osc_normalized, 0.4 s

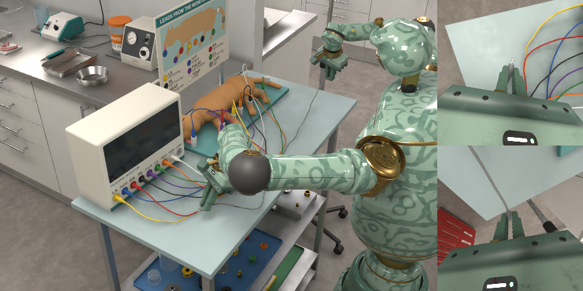R 455 -469 104, 8 -30 -95, 97 -21 15, 10. L 471 354 62, 20 41 -89, 89 -46 -1, 10. Base. Camera -141 1184 1003, 46 -67 -58, -83 -55 -2

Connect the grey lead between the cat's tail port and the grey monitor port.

[0.158, 0.032, 0.138, 0.341, -0.197, -0.187, 1.00, 0.149, -0.198, 0.034, -0.008, -0.001, -0.351, 1.00, 0.000, 0.000, 0.000]
